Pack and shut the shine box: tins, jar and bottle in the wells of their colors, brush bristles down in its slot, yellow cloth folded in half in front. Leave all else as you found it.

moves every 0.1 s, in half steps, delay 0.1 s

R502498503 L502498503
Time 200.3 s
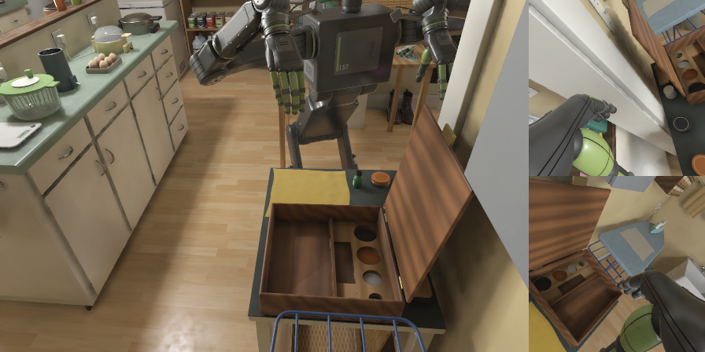C537 R513592446500600501524501403096t515488623i521606624m504606625r487607622l472604602e457590502 L607603478500600500476500597096t515512623i521394624m504394625r487393622l472396602e674571523

B499498501
B496494503
B492487506
B488480509
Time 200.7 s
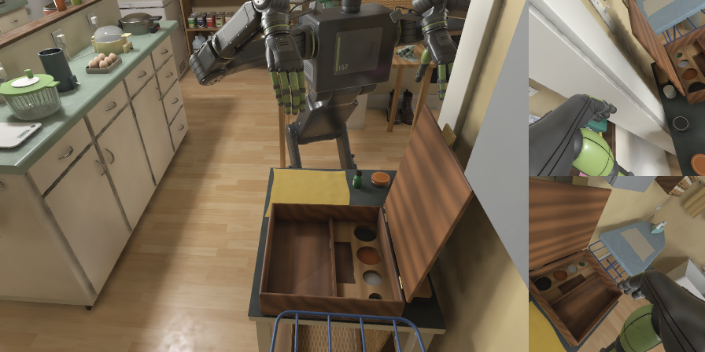C537 R513592446500600501525501403096t515488623i521606624m504606625r487607622l472604602e456590502 L607603479500600501476499597096t515512623i521394624m504394625r487393622l472396602e673571524

B485473511
B482467514
B478462516
B475458519
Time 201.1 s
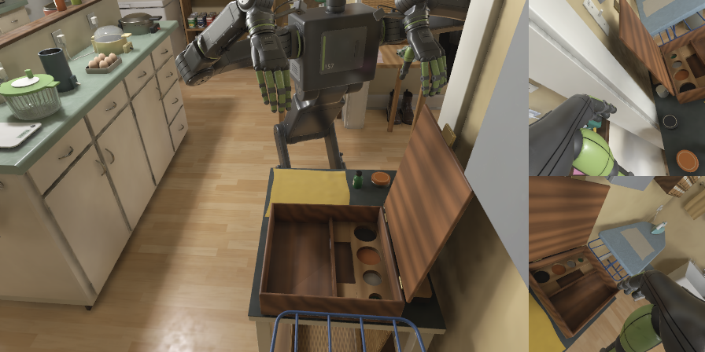C537 R503592448500600501528501404096t515488623i521606624m504606625r487607622l472604602e446590502 L596603484500600500472500596096t515512623i521394624m504394625r487393622l472396602e662571531

B473453521
B472449522
R498498501 B469445524
B467442525
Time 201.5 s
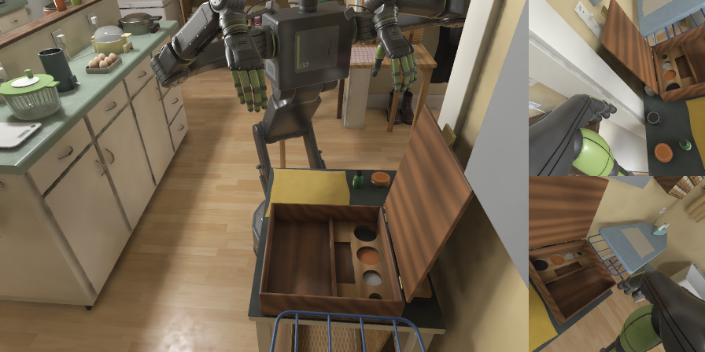C537 R488592451500600501534501406096t515488623i521606624m504606625r487607622l472604602e429590500 L578603493500600500466500594096t515512623i521394624m504394625r487393622l472396602e643571543

B466439526
B466438526
B466438527
B465438527
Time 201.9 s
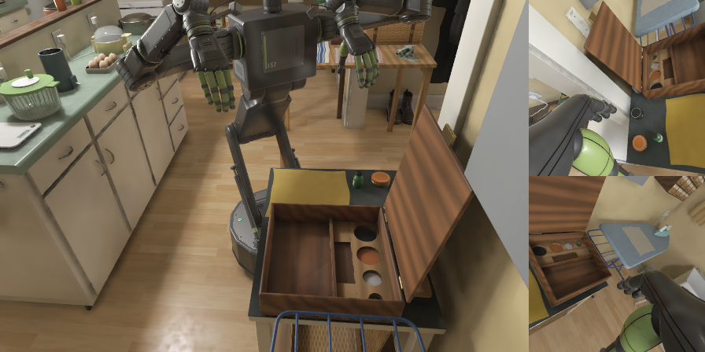C537 R468592452500600501542501409096t515488623i521606624m504606625r487607622l472604602e406590497 L555603501500600500459500591096t515512623i521394624m504394625r487393622l472396602e616571556

B465439527
B467440526
B468443525
B470446524
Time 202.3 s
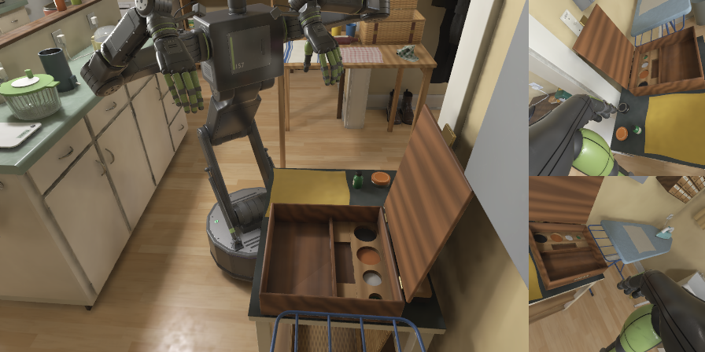C537 R449592452500600501549501413096t515488623i521606624m504606625r487607622l472604602e383590491 L531603508500600500451500587096t515512623i521394624m504394625r487393622l472396602e587571568

B471449523
B474453520
B476458518
B479463516
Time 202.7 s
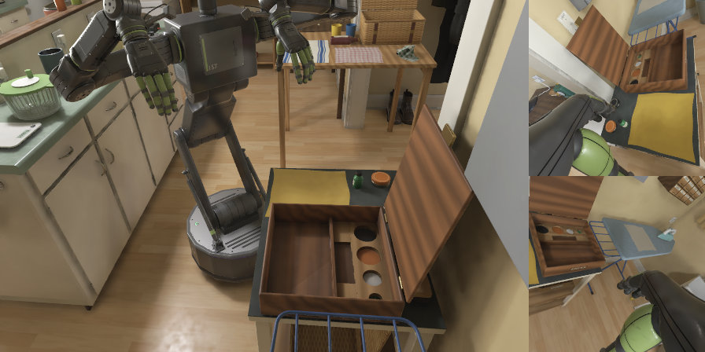C537 R433592450500600501555501416096t515488623i521606624m504606625r487607622l472604602e365590485 L512603512500600501446500584096t515512623i521394624m504394625r487393622l472396602e563571576

B482468514
B485475511
B489481508
B493488506
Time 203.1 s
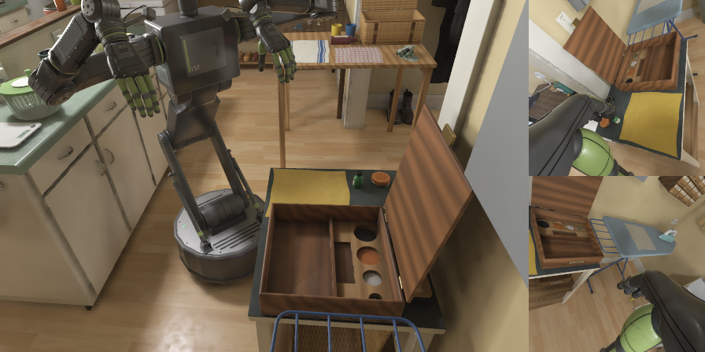C537 R424592449500600501558501418096t515488623i521606624m504606625r487607622l472604602e353590481 L500603514500600501442500582096t515512623i521394624m504394625r487393622l472396602e547571580

B497494503
B501497502
B505494503
B510487507
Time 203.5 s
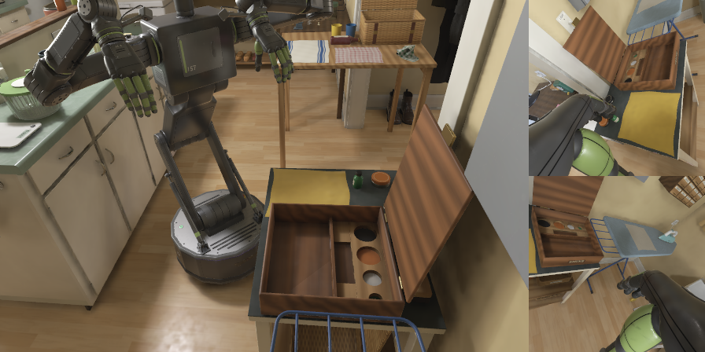C537 R423591449500600500559501419096t515488623i521606624m504606625r487607622l472604602e351590479 L499603514500600500442500581096t515512623i521394624m504394625r487393622l472396602e544571581

B515480510
B519475514
B523469517
B528464519
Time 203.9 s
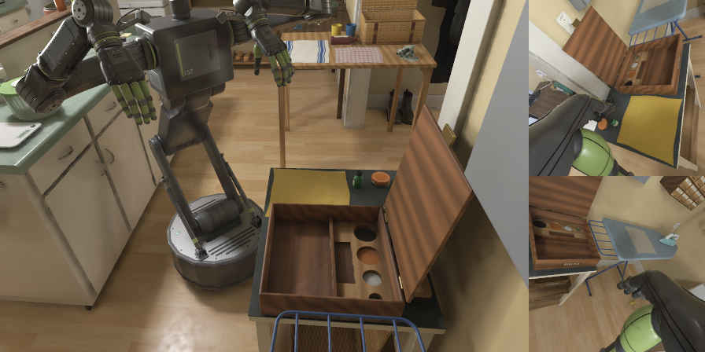C537 R425592438500600500561501421096t515488623i521606624m504606625r487607622l472604602e351590468 L498603505500600500439500579096t515512623i521394624m504394625r487393622l472396602e541571575

B532460521
B535457524
B537453526
B540450528
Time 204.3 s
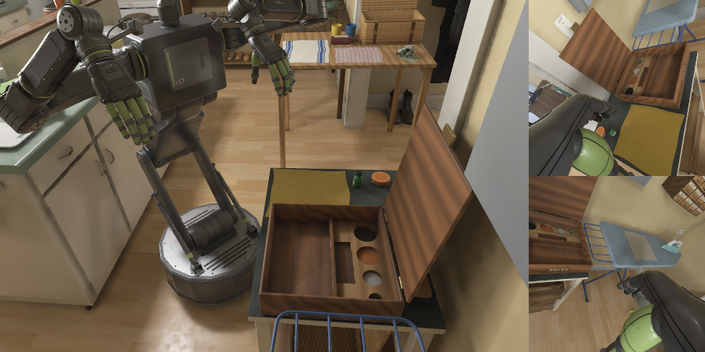C537 R429592415500600500567501425096t515488623i521606624m504606625r487607622l472604602e353590442 L498603488500600500434500575096t515512623i521394624m504394625r487393622l472396602e536571561

B542448529
B543446530
B544444531
B545444531
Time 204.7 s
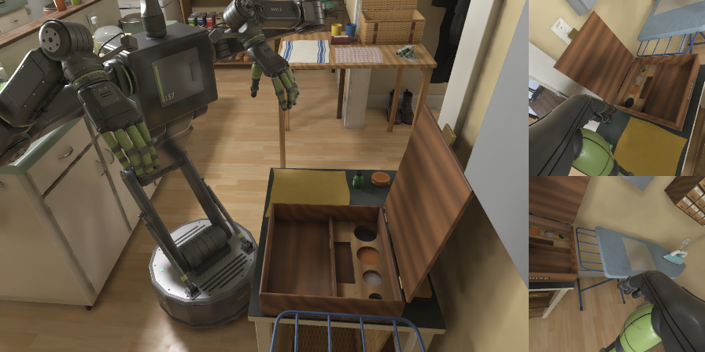C537 R438592388499600500573501432096t515488623i521606624m504606625r487607622l472604602e359590408 L499603466500600501427500569096t515512623i521394624m504394625r487393622l472396602e531571543

B545445530
B543447530
B541448529
B540449528
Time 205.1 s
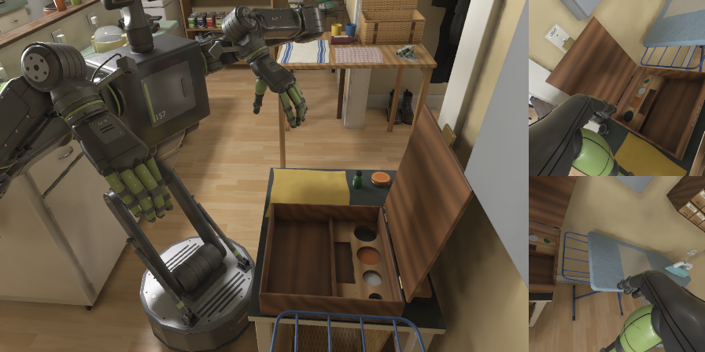C537 R449592359499600501579501439096t515488623i521606624m504606625r487607622l472604602e369590373 L503603443500600501421500561096t515512623i521394624m504394625r487393622l472396602e527571523

B538453526
B535457524
B531460522
B527465519
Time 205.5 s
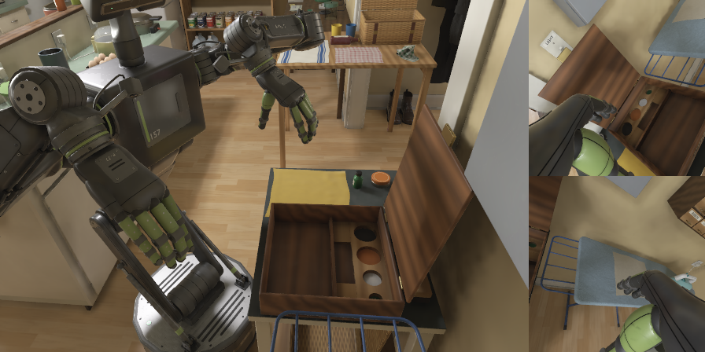C537 R460592337499600501584501445096t515488623i521606624m504606625r487607622l472604602e380590343 L507603425500600501417500555096t515512623i521394624m504394625r487393622l472396602e526571506

B523470516
B520475513
B515481511
B510487507
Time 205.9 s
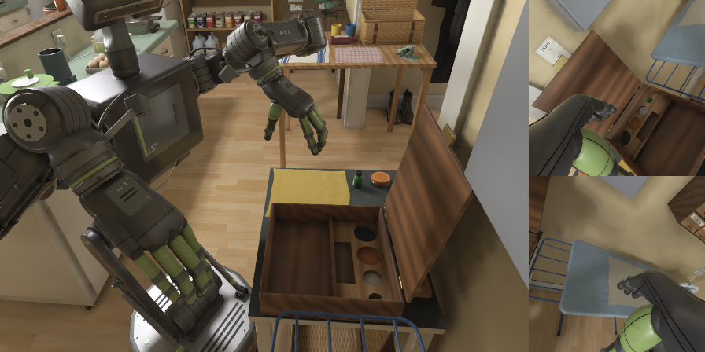C537 R468592324499600500586501449096t515488623i521606624m504606625r487607622l472604602e388590325 L511603414500600501414500551096t515512623i521394624m504394625r487393622l472396602e525571495

B505493504
hold
hold
hold
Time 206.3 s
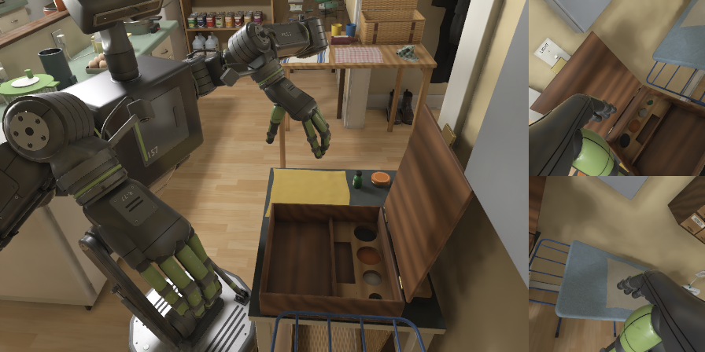C537 R470592321499600500587501450096t515488623i521606624m504606625r487607622l472604602e391590320 L512603412500600501414500550096t515512623i521394624m504394625r487393622l472396602e525571492

hold
hold
hold
hold
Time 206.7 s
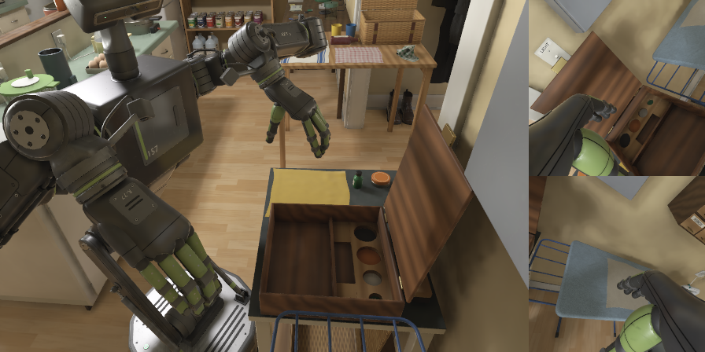C537 R470592321499600500587501450096t515488623i521606624m504606625r487607622l472604602e391590320 L512603412500600501414500550096t515512623i521394624m504394625r487393622l472396602e525571491

hold
hold
Lm500501500
Li498500500m500515500r500508501l500501501
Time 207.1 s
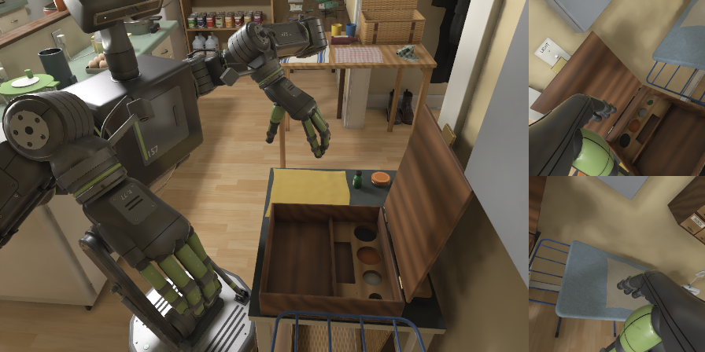C537 R469592322499600500587501450096t515488623i521606624m504606625r487607622l472604602e391590320 L512603412500600501414500550096t515512623i521394624m504394625r487393622l472396602e525571491

Li496500500m500547485r500538496l502520507
Li495500500m501555465r502563471l505552498
R499498503 Lm502540454r502553451l507562471
Li498500500m502517465r502525452l505540452
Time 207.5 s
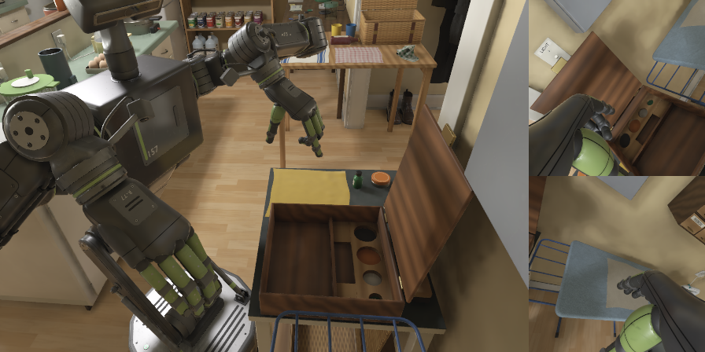C537 R470592321499600500587501450096t515488623i521606624m504606625r487607622l472604602e391590320 L512603412500600501414500550076t515512623i517395624m505448600r488448605l475436607e525571491

Lr501504474l502513464
Ll500500483
Lr500500498l500499496
L508502509502502499500t500489501i500511501r500500498l500499497
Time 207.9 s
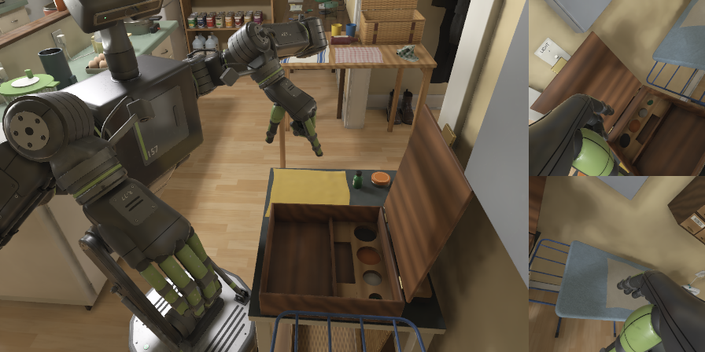C537 R470592321499600500587501450096t515488623i521606624m504606625r487607622l472604602e391590320 L512603412500600501414500550071t515512623i515395624m506457575r490460568l478462562e525571491

L526510524503506498500
L545526537504510495500t500493501
L562544548506512491500t500495500i500503500
Rt500503501i500499500m500499500r500497500l500498501 L568556553508512490500t500494501i500507501m500500499l501500499
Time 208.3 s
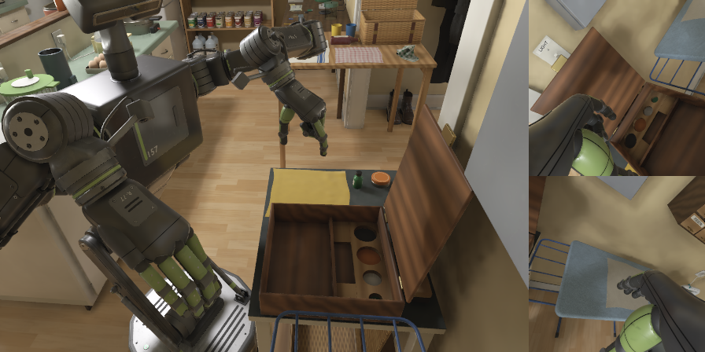C537 R470592321499600500587501450096t515488623i521606624m504606625r487607622l472604602e391590320 L519607417503600503416501555056t515502624i516406625m506457575r490460566l478461560e526574498

Rt500510503i500495502m500497501 L569560555509514492500t500497500i500502501l501500500
Rt500504501i500496501m500495500r500496500l500497502 L567560551509514492500
Rt500506502i500494502m500497500 L568562553509514492500e487536567
Rt500514502i500489501m500496500r500496500l500497502 L566562554506514491500e482532566
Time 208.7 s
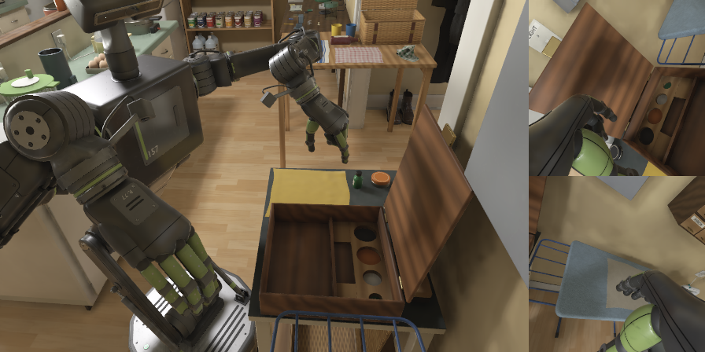C537 R470592321499600500587501450092t515494625i521601626m504602626r488603622l472602604e391590320 L534621428510599509423502563050t515498625i515408626m506457574r490460566l479461560e526584513

Rt500502500i500499500m500499500 L566560554506514491500
Rt500508501i500497500m500497500r500495500l500497502 L568560553508514490500
Rt500494498i500501499m500496500l500497501 L567560551508514490500
Rt500497498i500499499m500496500r500495500l500497502 L565562550509512492500
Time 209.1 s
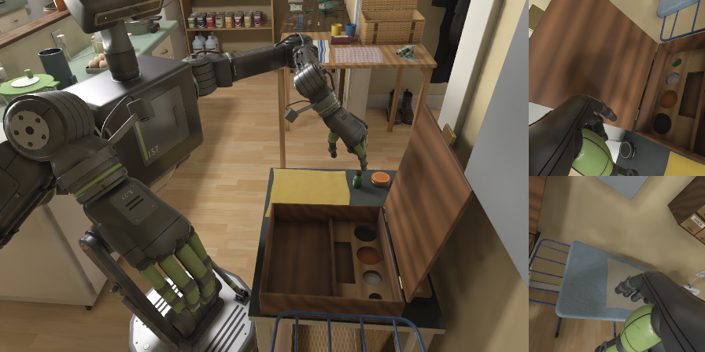C537 R470592322499600500587501450080t515502626i521595626m504600626r488598622l472598606e391590320 L550635440518597513430503572051t515499625i515408626m506457574r490460566l479461560e522591527

Rt500497498i500499499m500496500l500499500 L565562550509512492500
Rt500501499i500497499m500496499r500495500l501496502 L569562547506514491500
Rt500504500i500496500m500496500 L569562545506514491500e487516521
Rt500506500i500495500m500495500r500495500l500495502 L573564535508514490500e498512501
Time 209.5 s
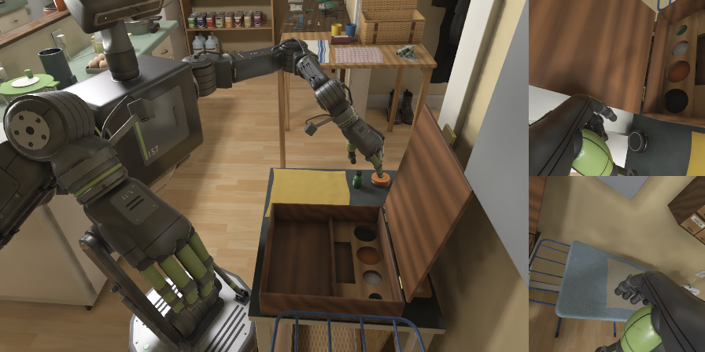C537 R470592322499600500587501450078t515500624i521592625m504594625r488592622l472594607e391590320 L565649450525595517438502579051t515499625i515408626m506457574r490460566l479461560e518597534

Rt500505500i500496500m500495500 L575566521508514490500
Rt500505500i500495500m500495500r500495500l500495501 L572568506509514492500
Rt500504500i500496500m500495500 L568568493509514492500
Rt500505500i500495500m500495500r500495500l500495500 L553562486506512491500
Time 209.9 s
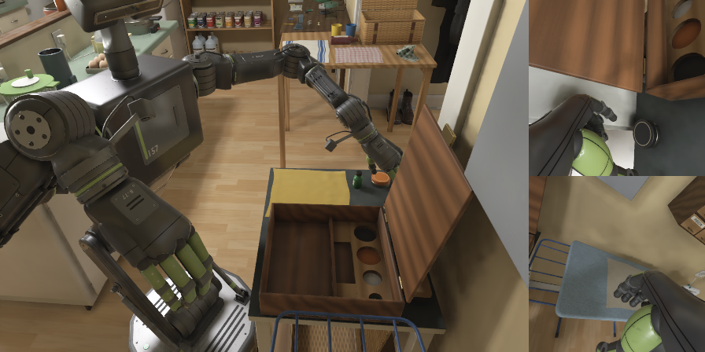C537 R470592322499600500587501450066t515506624i521587625m504588625r488587622l472588609e391590320 L582664454533592520447500585051t515499625i515408626m506457574r490460566l479461560e519600532

Rt500505500i500496500m500495500r500496500l500497500 L530550487
Rt500509500i500495500m500498500 L512532492501502497500
Rt501517498i500491499m500496499
Rt500499500i500501500m500499500
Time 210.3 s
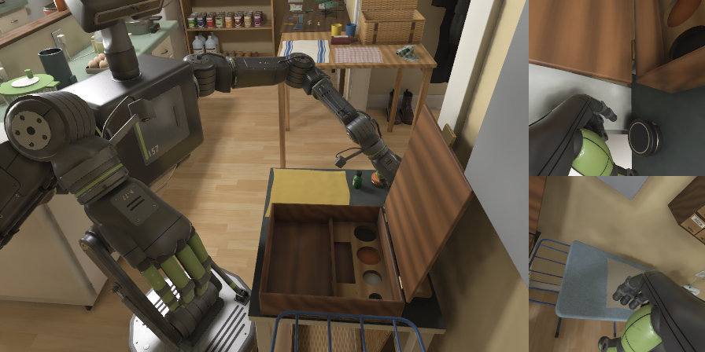C537 R470592321499600500587501450052t515514624i521581625m504583625r488583622l472584609e390590320 L588674452537591521451500587051t515499625i515408626m506457574r490460566l479461560e521605525

Ri500503500
L498498501
hold
Rt500499500
R497496502 L498496501
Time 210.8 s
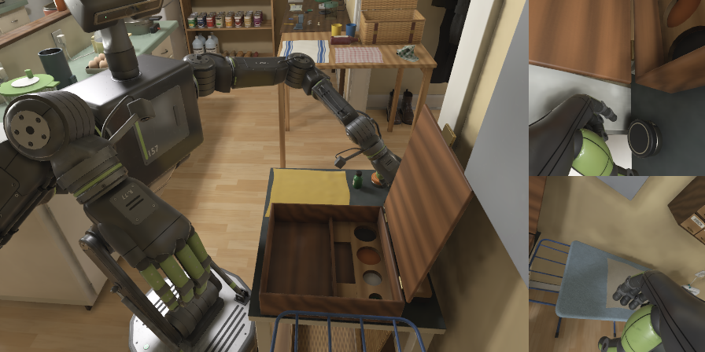C537 R470592322499600500587501450055t515512624i521582625m504582625r488583622l472584609e390590320 L588674451537591521451500587051t515499625i515408626m506457574r490460566l479461560e522605525

hold
hold
hold
L496520498500502500500t500498500
L497540495t500492500i500506500m500500499r500500499l500500499
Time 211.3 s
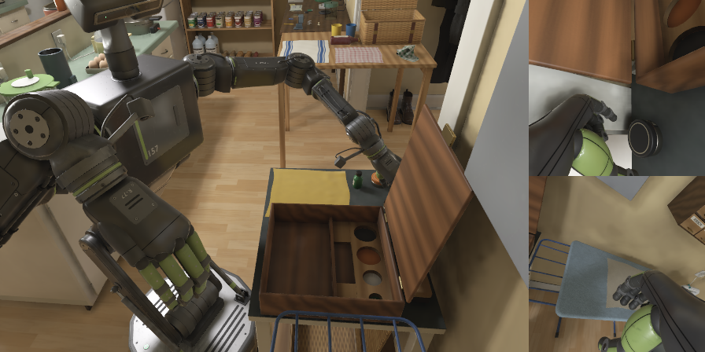C537 R470591322499600500587501450055t515512624i521582625m504582625r488583622l472584609e390590320 L588673452537591521451500587051t515499625i515408626m506457574r490460566l479461560e521605525

L498546497t500498500i500501500m500499500r500499500l500500499
L499536498t500491500i500508500m500500499r500499498l500500498
L497522499t500503500i500498500m500500501r500500501l500500501
Lt500504500
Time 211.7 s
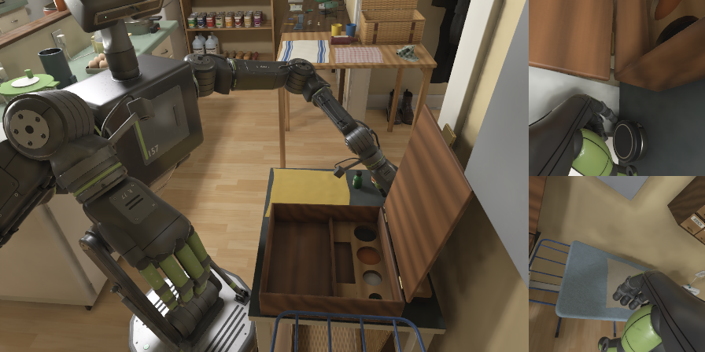C537 R470592322499600500587501450055t515512624i521582625m504582625r488583622l472584609e390590320 L588682450537591521452500588044t515493625i515412626m506456573r490459565l479461559e522610522

hold
R497498502 Lt500497499i500502499
Lt500497500i500502500
Lt500496500i500503500
Lt500495500i500504500
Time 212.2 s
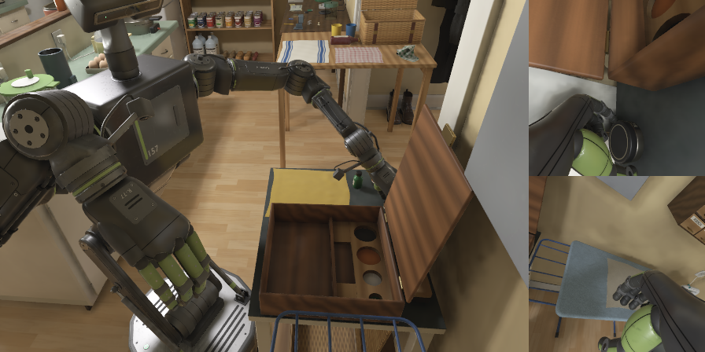C537 R469592322499600500587501450055t515512624i521582625m504582625r488583622l472584609e390590320 L588683450537591520452500588044t515493624i515412626m506457574r490460566l478461560e522610522

Lt500496500
Lt500496500i500504500
Lt500496500i500504500
Li500504500
Lt500499500i500502500
Lt500493499i500508499m500500498r500500498l500500498
Lt501486498i501515498m500500497r500500497l501500497
Lt501484498i501517498m500500497r500500497
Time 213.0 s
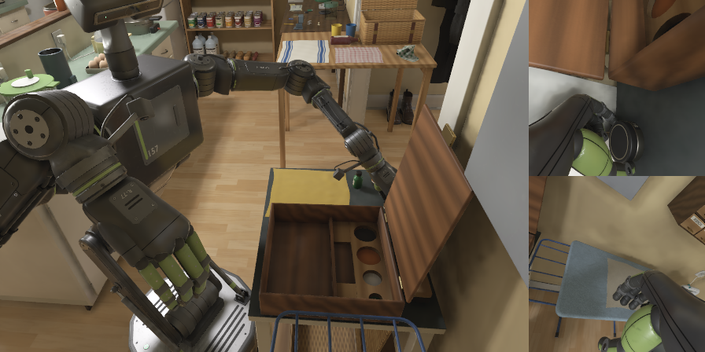C537 R469592322499600500587501450055t515512624i521582625m504582625r488583622l472584609e390590320 L588683450537591520452500588035t515488624i515418626m506457574r490460566l478461559e522610522

Lt501481498i501518498m500500497r500500497l501499497
Li501519498m500500497r500500497
Lm500500497r500500497l501500498
Lm500500497r500500497l500500498
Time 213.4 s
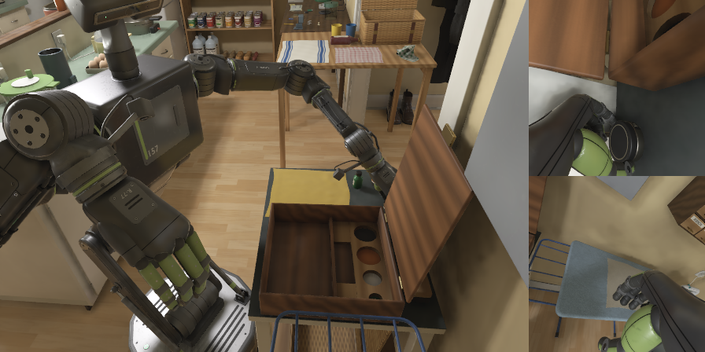C537 R469592322499600500587501450055t515512624i521582625m504582625r488583622l472584609e390590320 L588683450537591520452500588033t515486624i515419625m506457569r490460561l479460555e522610522

hold
L498494501m500500497r500499497l500500498
L495476503e502482506
L486454507m500500497l500499498
L463442513500498500500
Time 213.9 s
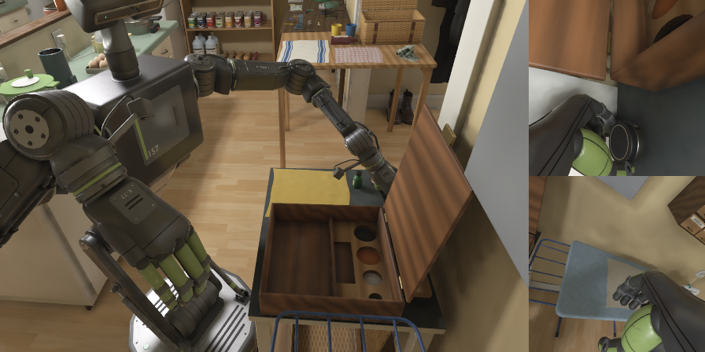C537 R470592322499600500587501450055t515512624i521582625m504582625r488583622l472584609e390590320 L588682451537591520452500588034t515487624i515419626m506457565r490459558l479460553e522609523

Rt500501500r500497500l500497500 L441438516m500499498r499499499
Rt500507500i500497500m500498500 L427440506500496500500
Rt500504500i500495500m500495500r500496500l500496500 L423442490500494500500t500482497m500499499r500499499l500499499
Rt501510499i500494500m500497500 L429448464
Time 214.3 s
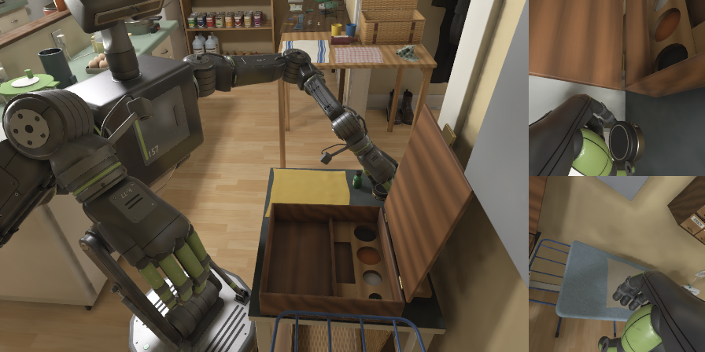C537 R469591322499600500587501450053t515513624i521581625m504582625r488580622l472582609e391590320 L576669453537591521450500587034t515487624i514419626m506456563r490459557l478459551e518603532

Rt500501500i500498500m500497500 L444454439500496500500
Rt500509499i500496500m500497500 L458468417500494500500r500499499e531498435
Rt500496500i500501500m500499500 L470482407500494500500e535502416
L481504411501494502500e529512412
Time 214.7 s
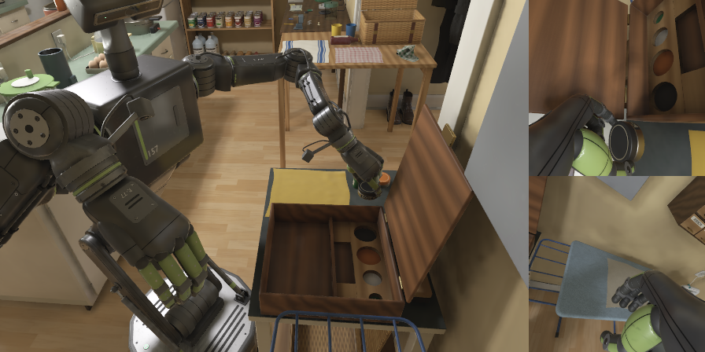C537 R469591322499600500587501450041t515520624i521576625m504577625r488578622l472580609e391590320 L564660441536591522447501585034t515487624i514419626m506455562r490458556l478458551e522602526

L486520423500496500500e521520420
L491530451500498500500e512516446
L494530477e504514471
L498518494
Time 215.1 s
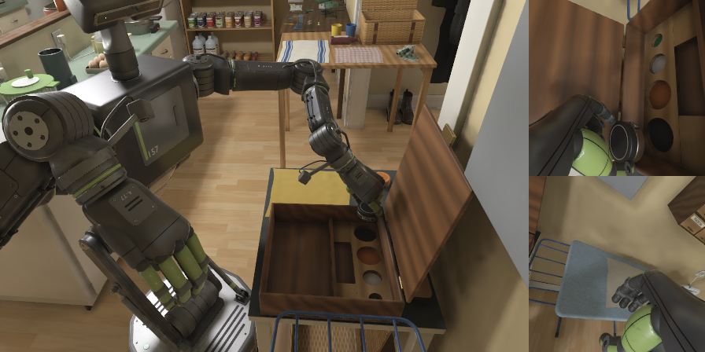C537 R469592321499600500587501450046t515516624i521577625m504577625r488578622l472580609e391590320 L561664425535591524444500583034t515487624i514419626m506455562r490457556l478458551e526605510

L498504501
hold
hold
L499518498
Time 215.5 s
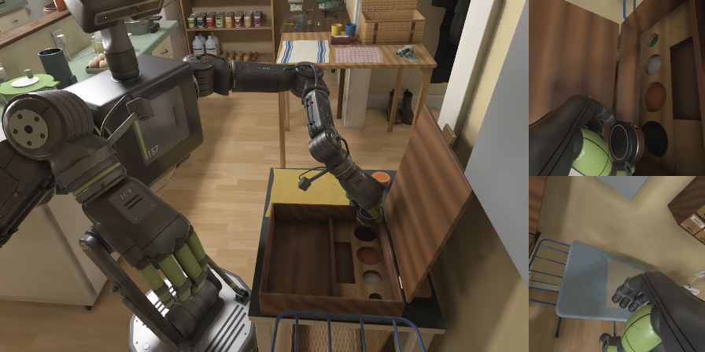C537 R469592322499600500587501450046t515516624i521577625m504577625r488578622l472580609e390590320 L561666424535591524444500583034t515487624i514419626m506455562r490457556l478458551e526606508

R499498503 L498536497
L497542499
L498536501499498498500
L498520501
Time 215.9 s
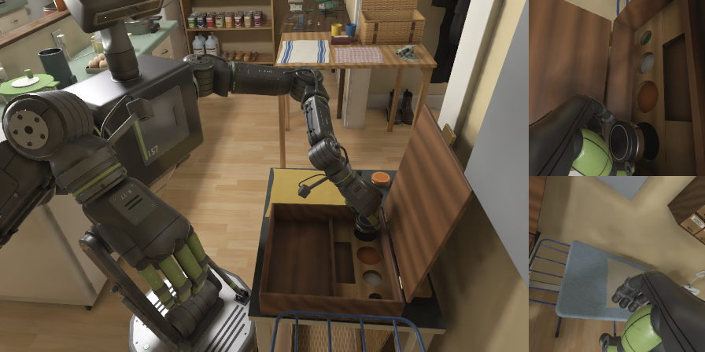C537 R469592322499600500587501450046t515516624i521577625m504577625r488578622l472580609e391590320 L561673423535591524444500583034t515487624i514419626m506455562r490457556l478458551e526610507

L499504503
hold
hold
L498498501
L498502501
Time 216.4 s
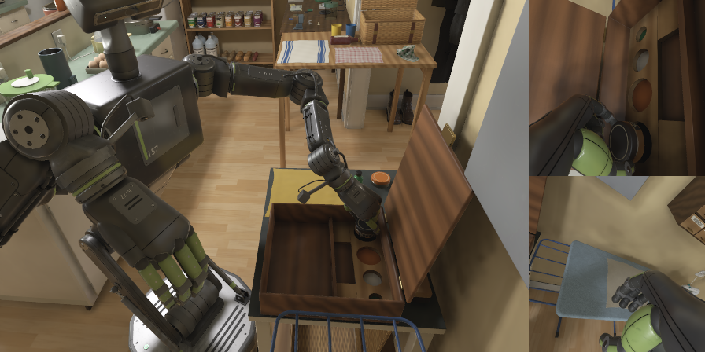C537 R469592322499600500587501450046t515516624i521577625m504577625r488578622l472580609e391590320 L561675423535591524444501583034t515487624i514419626m506455562r490457556l478458551e526612507

L498506501
L499508503
L499508503
L498508501
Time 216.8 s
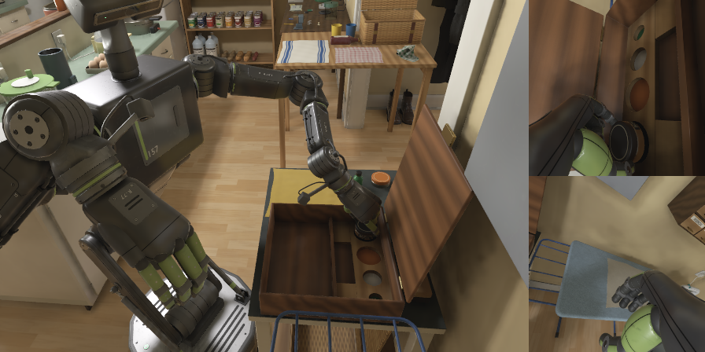C537 R469592322499600500587501450046t515516624i521577625m504577625r488578622l472580609e391590320 L561677423535591524443500583034t515487624i514419626m506455562r490457556l478458551e525612506

L498506501
L499506503
L499506503
L498508501
